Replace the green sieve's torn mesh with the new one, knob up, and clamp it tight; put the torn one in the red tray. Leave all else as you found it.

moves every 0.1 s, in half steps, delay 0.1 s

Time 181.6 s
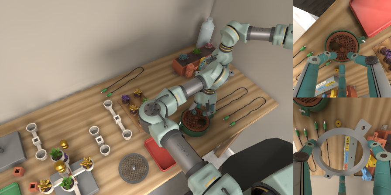C553 R591691434500600500493500600136t500422647i566538647m436537647e648615394 L565699381500600500410500457031t500524646i521488646m480488646e510647338

Rt501522504 L499532496t500489496i486508494m513508494
Rt502523504 L499532496t500498499i497501499m503502499
Rt502523504 L501534496t500504501i505497502m496497502
Rt502523504 L502534498i509495504
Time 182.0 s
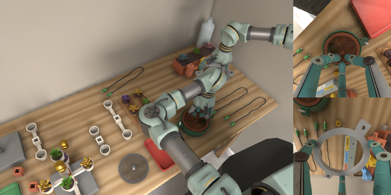C553 R591691434500600500493500600136t500422647i566538647m436537647e648615394 L565705381500600500410500457011t500515643i510494642m489494642e510651338

Rt502523504 L502534498
Rt502523504 L500532498
Rt502523504 L500528498500500500500
Rt502523504 L499526496t500500501
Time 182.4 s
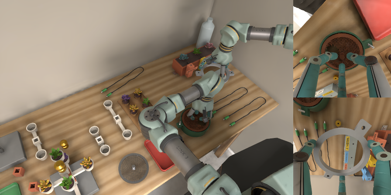C553 R591692434500600500493500600136t500422647i566538647m436537647e648615394 L565712381500600500410500457028t500522646i519489646m481489646e510656337

Rt502523504i470479503 L499516496
Rt502523504m527485503
Rt502523504
Rt502522504
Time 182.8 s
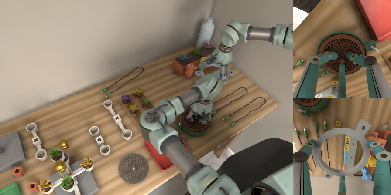C553 R591691434500600500493500600136t500422647i566537647m436537648e648615394 L565715381500600500410500457029t500522647i519489646m481489646e510658337

Rt502522504
Rt502523504i470480503m526484503 Lt500495499i497502500m503502500
Rt502523504
Rt502523504 Lt500495500i496502500m504502500
Rt502523504i469480503m526485503 Lt500496500i496502500m504503500
Rt502523504 Lt500496500i496502500m504502500
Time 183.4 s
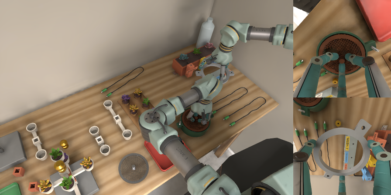C553 R591692434500600500493500600136t500422647i566537647m436537647e648615394 L565715381500600500410500457021t500517646i516491646m484490646e510658336

Rt502523504 Lt500495500i496502500m504503500
Rt502523504 Lt500496500i496502500m504502500
Rt502523504 L502498498t500496500i496502500m504503500
Rt502523504 Lt500501500i496503500m500500499
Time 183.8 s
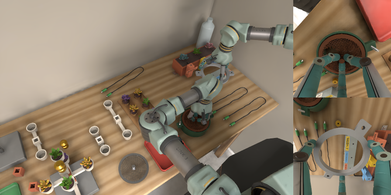C553 R591691434500600500493500600136t500422647i565538647m436537647e648615394 L565715381500600500410500457012t500513647i512493647m488493647e510658336

Rt502523504m525485503 Lt500495497i493504496m507504496
Rt502523504 L500496498t500488494i486508491m515508491
Rt502523504 L500488498
Rt502523504i469479503 L500476498i488507492m514508492
Rt502523504 L499456496
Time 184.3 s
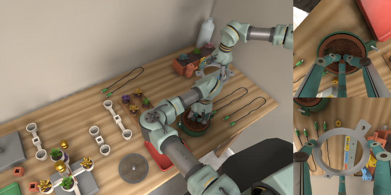C553 R591692434500600500493500600136t500422647i565538647m436537647e648615394 L565715381500600500410500457009t500511646i510494646m489493646e510658337

Rt502523504 L496436493
Rt502523504 L484418481t500489494i487508492m515509491
Rt502523504 L466412464t500488493i485509490m517510489e461456480
Rt502523504 L443430443t500486492i483510489m518511488e440466459
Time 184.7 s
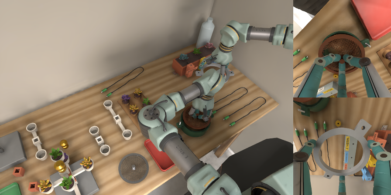C553 R591692434500600500493500600136t500422647i565538647m436537647e648615394 L564706380500600500410500457009t500511646i510494646m489493646e509652337

Rt502523504 L425456424t500485492i482510488m519512487
R499496496t502523504 L414482414
Rt502523504 L412492410t500486492
Rt503523504m524486503 L412498410
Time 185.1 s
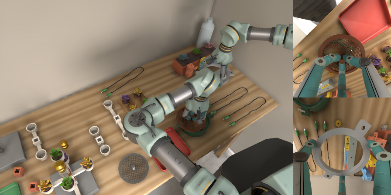C553 R591692434500600500493500600136t500422647i565538647m436537647e648615394 L552697369500600501410500457008t500511646i510494646m489493646e496647328

Rt503523504 L412504412
Rt503523504 L417524417
Rt503523504 L427546425
Rt503523504 L447568442
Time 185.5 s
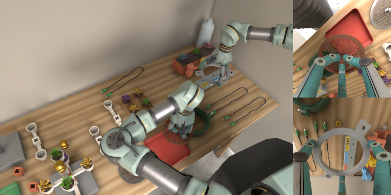C553 R591691434500600500493500600136t500422647i565538647m436537647e647615394 L536698355500600501410500457008t500511646i510494646m489493646e482648310

Rt503523504 L465576462
Rt503523504 L484566481
Rt503523504 L494548493
Rt503523504 L500526498
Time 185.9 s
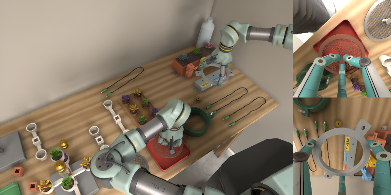C553 R591691434500600500493500600136t500422647i565538647m436537647e647615394 L528711347500600500410500457008t500511646i510494646m489493646e477655299

Rt503523504
Rt503523504
Rt503523504
Rt503523504m523486503
Rt503523504
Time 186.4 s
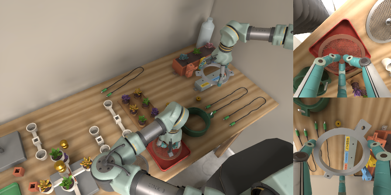C553 R591691434500600500493500600136t500422647i565538647m436537647e647615394 L528714347500600500410500457008t500511646i510494646m489493646e478657298

Rt503523504
Rt503523504 L504496499
Rt503523504
Rt503523504 L504496499
Rt503523504
Rt503523504
Rt503523504
Rt503523504
Rt503523504 L504502499
Rt503523504 L506510501
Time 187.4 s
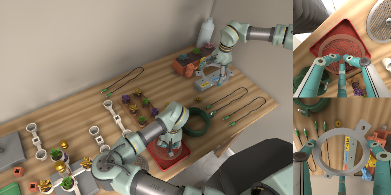C553 R591691434500600500493500600136t500422647i565538647m436537647e647615394 L528714347500600500410500457008t500511646i510494646m489493646e478657298

Rt503523504 L509518502
Rt503523504 L506526501
Rt503523504m522487503 L504530501
Rt503523504 L502532500
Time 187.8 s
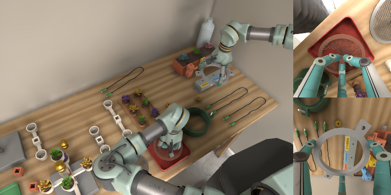C553 R591691434500600500493500600136t500422647i565538647m436537647e647615394 L529718347500600500410500457008t500511646i510494646m489493646e478659299

Rt503523504i468478503 L502530498
Rt503523504 L502526498
Rt503523504i469478503 L502520498
Rt503523504i470479503
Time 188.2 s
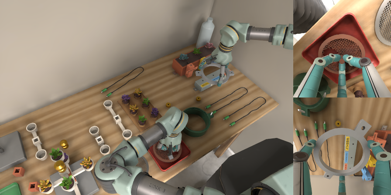C553 R591691434500600500493500600136t500422647i565538647m435537647e647615394 L529724347500600500410500457008t500511646i510494646m489493646e479663298

Rt503523504
Rt503523504
Rt503523504i469478503
Rt503523504
Rt503523504 Lt500493497i491506495m510507495
Rt503523504i470479503 Lt500501500i499500500m501500500
Rt503523504 Lt500502500i501499500m499499500
Rt503523504i470478503 Lt500502500i502499500m498499500
Rt503523504 Lt500503499i503498499m497498499
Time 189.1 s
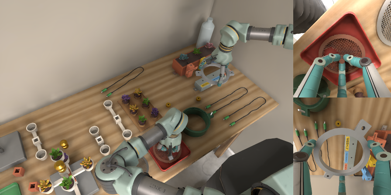C553 R591691434500600500493500600136t500422647i565538647m435537647e647615394 L529725347500600500410500457011t500513646i511493646m488493647e479663298

Rt503523504 Lt500509500i507496500m493496500
Rt503523504m522488503 L502492498t500511500i509495500m490494500
Rt503523504 L502480498t500509501m493496501
Rt503523504 L502460498
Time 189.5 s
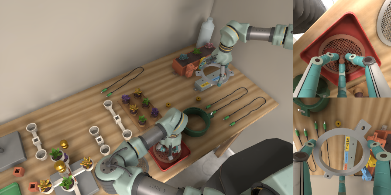C553 R591691434500600500493500600136t500422647i565538647m435537647e647615394 L529725347500600500410500457025t500520646i517490646m482489646e479663298

Rt503523504 L500436498
Rt503523504 L492412493t500501500
Rt503523504 L481394488
Rt503523504 L462394473
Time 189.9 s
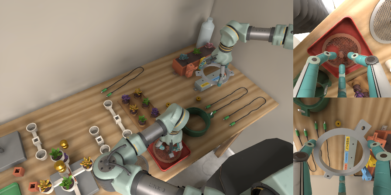C553 R591691434500600500493500600136t500422647i565538647m435537647e647615394 L529715347500600500410500457034t500525647i521487646m478487647e478658299

Rt503523504 L440408459
Rt503523504 L419432447
R501496496t503523504 L403458439
Rt503523504 L397478436
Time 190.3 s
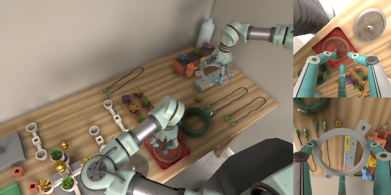C553 R591691434500600500493500600136t500422647i565538647m435537647e647615394 L520699342500600500410500457035t500525646i521487646m478487647e473647289

Rt503523504 L394492432
Rt503523504 L401504439
Rt503523504 L415520446
Rt503523504 L438534460
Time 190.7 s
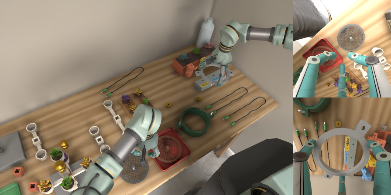C553 R591691434500600500493500600136t500422647i565538647m435537647e647615394 L501697331500600500410501457035t500525646i521487646m478487647e468643268

Rt503523504 L466540476
Rt503523504 L488532490
Rt503523504
Rt503523504m521488503
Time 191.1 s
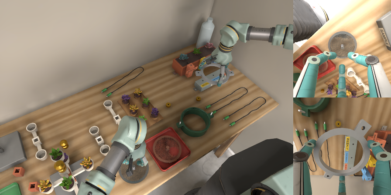C553 R591691434500600500493500600136t500422647i565538647m435537647e647615394 L492703326500600500410500457035t500525646i521487646m478487647e468645259

Rt503523504
Rt503523504
Rt503523504m521488504
Rt503523504 L504502499t500498500i499501500m503502499
Rt503523504 L504510499t500493498i492505497m509506496
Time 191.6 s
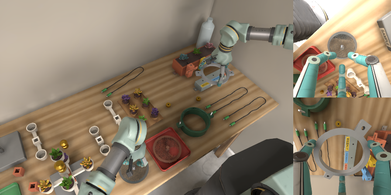C553 R591691434500600500493500600136t500422647i565538647m435537647e647615394 L492704326500600500410500457035t500525646i521487646m478487647e468645259

Rt503523504 L504520499t500498500i498501500m503502499
Rt503523504 L502526500t500493497i491505496m510506496
Rt503523504 L502528498t500499500i500500501m500500501
Rt503523504 L502528498t500502501i503499502m497498502
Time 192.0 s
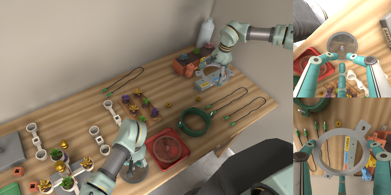C553 R591691434500600500493500600136t500422647i565538647m435537647e647615394 L492708326500600500410500457020t500520645i515491644m486492644e468646259

Rt503523504 L504528497t500504502
Rt503523504 L504528499
Rt503523504 L502528500i501499500
Rt503523504i470477503 L502528500
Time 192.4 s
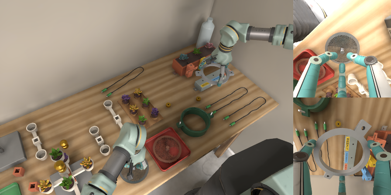C553 R591691434500600500493500600136t500422647i565538647m435537647e647615394 L492714326500600500410500457028t500522646i519489647m481489646e469648259

Rt503523504 L502528500
Rt503523504 L502528500
Rt503523504m521489503 L502528498
Rt503523504 L502528498
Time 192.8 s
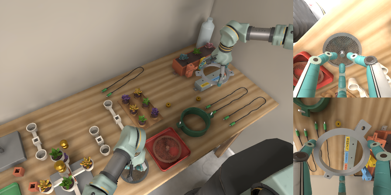C553 R591691434500600500493500600136t500422647i565538647m435537647e647615394 L492719326500600500410500457029t500523646i519489646m481489647e469650260

Rt503523504 L504526497
Rt503523504i470478503 L504524499e500504510
Rt503523504m521489504 L504520499e500502510
Rt503523504 Le500500510
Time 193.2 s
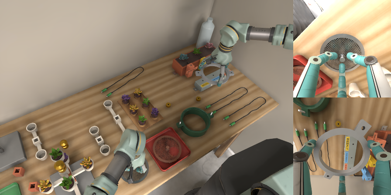C553 R591691434500600500493500600136t500422647i565538647m435538647e647615394 L492724325500600500410500457029t500523646i519489646m481489647e469652260

Rt503523504
Rt503523504
Rt503523504
Rt503523504
Rt503523504 L502496500t500495500i496502500m504502500
Rt503523504
Rt503523504 Lt500495500i496502500m504502500
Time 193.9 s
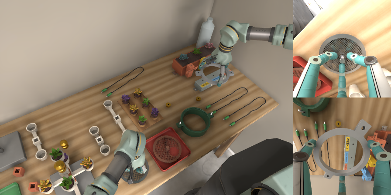C553 R591691434500600500493500600136t500422647i565538647m435538647e647615394 L492725326500600500410500457028t500522646i519489646m481489647e469652260

Rt503523504 Lt500495500i496502500m504503500
Rt503523504 Lt500495500i496502500m504503500
Rt503523504 Lt500495500i496502500m504503500
Rt503523504 Lt500495500i496503500m505502500
